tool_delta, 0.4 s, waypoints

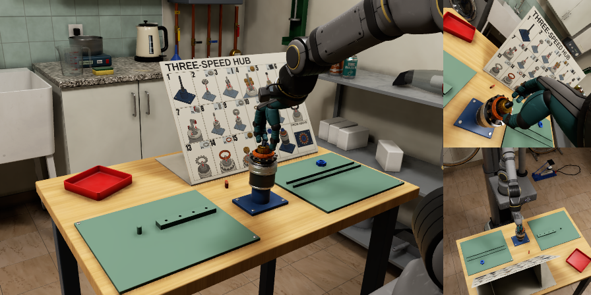R 101 287 798, 0 100 0, -35 0 94, 35, tips 13 15 104, 20 63 105, 5 63 106. Base. Camera 422, 1 36 93, 100 -3 0

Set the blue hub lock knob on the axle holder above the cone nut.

R374570544500500471499t500500500i500500500m500500500 B500500500
